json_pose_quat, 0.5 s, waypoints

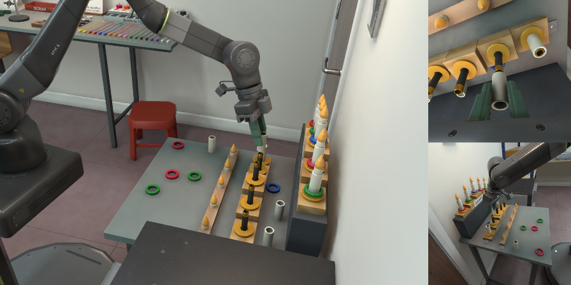R 296 -629 145, -5 -34 -94, 99 -13 -1, 21. Base. Camera -545 -816 680, 78 30 -54, 38 -93 4
{"arm": {"position": [0.296, -0.629, 0.145], "rotation": [0.113, 0.739, 0.651, -0.132], "gripper": 0.021}, "base": [0.000, 0.000, 0.000]}

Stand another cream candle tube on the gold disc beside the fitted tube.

{"arm": {"position": [0.296, -0.629, 0.132], "rotation": [0.115, 0.739, 0.651, -0.129], "gripper": 0.018}}
